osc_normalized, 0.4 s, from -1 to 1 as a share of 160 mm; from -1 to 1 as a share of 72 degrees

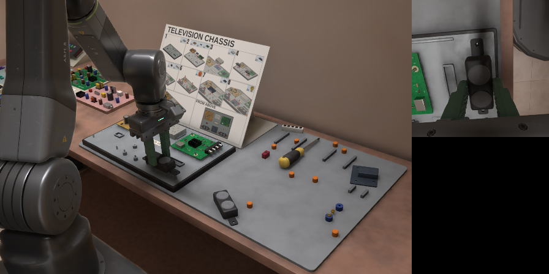R 416 121 769, 0 0 -100, -100 0 0, 32. Base. Camera -167 -620 1355, 61 61 -50, 68 -73 -7

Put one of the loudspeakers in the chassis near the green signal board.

[0.000, 0.003, -0.059, 0.001, 0.001, -0.009, 0.52, 0.000, 0.000, 0.000]
